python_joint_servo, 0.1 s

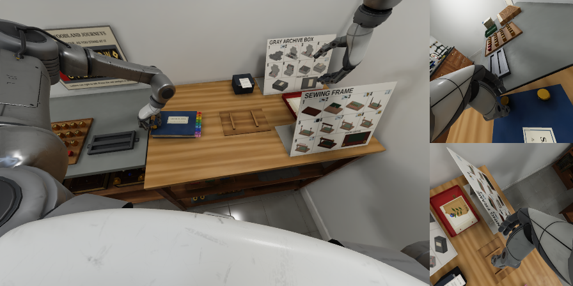R joints 110 69 -106 86 -69 78 -9, 666 -275 1236, 54 36 -76, -53 -55 -64, 60, tips 12 13 134, 25 88 135, 7 89 136, -11 89 131. L joints 81 61 -107 87 -94 90 -17, 537 392 942, 0 0 -100, 51 -86 0, 33, tips 15 -27 134, 25 -76 135, 7 -75 135, -10 -44 70. Torso joints 823. Base. Head 9 57. Camera 125 11 1508, 53 9 -84, 16 -99 0
right.servo_j([1.919, 1.213, -1.846, 1.502, -1.204, 1.358, -0.156])
right.gripper.move(0.060)
right.move_thumb(0.012, 0.013, 0.134)
right.move_index(0.025, 0.088, 0.135)
right.move_middle(0.007, 0.089, 0.136)
right.move_ring(-0.011, 0.089, 0.131)
left.servo_j([1.406, 1.059, -1.860, 1.516, -1.641, 1.569, -0.292])
left.gripper.move(0.033)
left.move_thumb(0.015, -0.027, 0.134)
left.move_index(0.025, -0.076, 0.135)
left.move_middle(0.007, -0.075, 0.135)
left.move_ring(-0.010, -0.044, 0.070)
torso.move(0.823)
base.move(0.000, 0.000, 0.000)
head.move(0.161, 1.000)

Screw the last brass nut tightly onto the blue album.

right.gripper.move(0.059)
right.move_middle(0.007, 0.088, 0.136)
right.move_ring(-0.011, 0.088, 0.131)
left.servo_j([1.354, 1.042, -1.824, 1.337, -1.408, 1.626, -0.078])
left.move_ring(-0.010, -0.043, 0.071)
